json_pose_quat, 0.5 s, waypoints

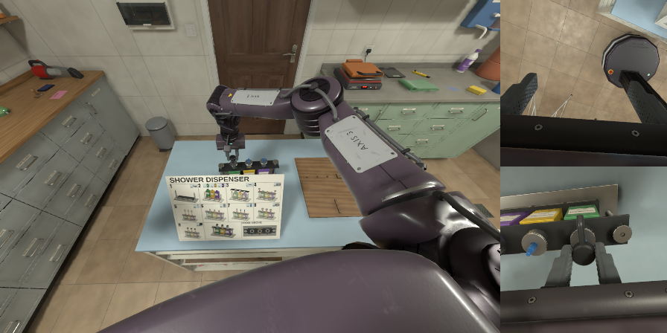R 612 -93 193, 1 0 -100, 22 97 0, 27. L 325 484 458, 0 0 -100, 0 -100 0, 110. Base. Head -17 52. Camera 126 -20 749, 59 -19 -79, -30 -95 0
{"right": {"position": [0.612, -0.093, 0.193], "rotation": [0.003, 0.113, 0.994, 0.001], "gripper": 0.027}, "left": {"position": [0.325, 0.484, 0.458], "rotation": [0.001, 1.000, 0.000, -0.001], "gripper": 0.110}, "base": [0.000, 0.000, 0.000], "head": [-0.304, 0.906]}

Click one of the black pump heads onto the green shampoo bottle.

{"right": {"position": [0.612, -0.093, 0.180], "rotation": [0.001, 0.112, 0.994, 0.000], "gripper": 0.000}, "left": {"position": [0.326, 0.484, 0.457], "rotation": [0.001, 1.000, -0.001, -0.001]}, "head": [-0.301, 0.906]}
